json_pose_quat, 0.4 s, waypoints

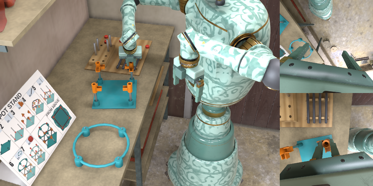R 336 -291 138, -11 -32 -94, -93 37 -1, 23. L 313 253 379, 0 0 -100, -23 97 0, 110. Base. Camera 807 1109 1228, -26 -71 -66, -93 37 -4
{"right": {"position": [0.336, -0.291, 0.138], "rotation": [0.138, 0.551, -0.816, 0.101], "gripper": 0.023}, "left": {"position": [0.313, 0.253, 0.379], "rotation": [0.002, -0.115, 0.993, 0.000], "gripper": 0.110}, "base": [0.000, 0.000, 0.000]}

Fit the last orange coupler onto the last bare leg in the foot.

{"right": {"position": [0.336, -0.292, 0.139], "rotation": [0.143, 0.552, -0.816, 0.098], "gripper": 0.049}}
